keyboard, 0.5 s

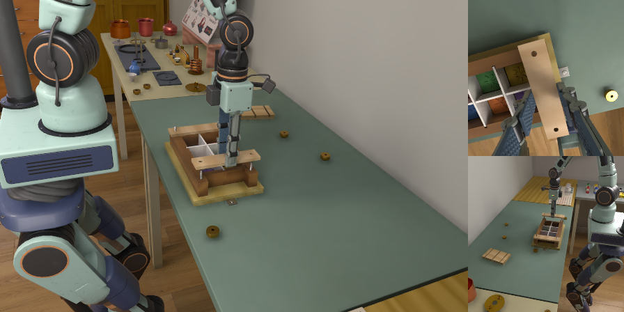R 12 451 764, 0 100 0, 38 0 -93, 37. Base. Camera 564, 3 51 86, 100 -6 0

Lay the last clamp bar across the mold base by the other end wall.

> d3 f8 s2 x37
